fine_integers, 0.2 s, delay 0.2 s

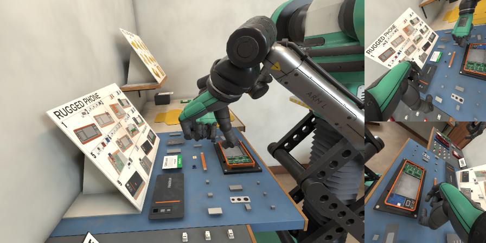R 356 -98 39, -7 -8 -99, 22 97 -9, 9, tips 17 30 107, 18 64 108, 6 43 74, -10 40 66, -22 39 59. L 404 198 168, -11 -11 -99, -75 66 1, 36, tips 15 -12 112, 15 -82 113, 6 -44 74, -10 -40 66, -22 -39 59. Base. Camera 450 574 349, 3 -95 -32, -100 0 -8
35595,-9765,3934,-3407,-30548,1276,893,1729,2989,10670,1796,6444,10814,642,4320,7449,-1006,3996,6581,-2173,3893,5940,40401,19821,16764,12281,-27264,866,3583,1507,-1187,11199,1488,-8184,11260,634,-4355,7393,-1010,-4032,6598,-2171,-3883,5913,0,0,0

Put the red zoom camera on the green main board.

41572,-18621,3903,-6841,-29483,316,828,1806,3018,10654,1791,6158,10700,642,4421,7450,-1006,4006,6659,-2073,3893,5940,40419,19828,16727,12279,-27260,859,3578,1463,-1207,11170,1485,-8189,11255,635,-4356,7403,-1042,-4039,6554,-2147,-3886,5922,23,21,1
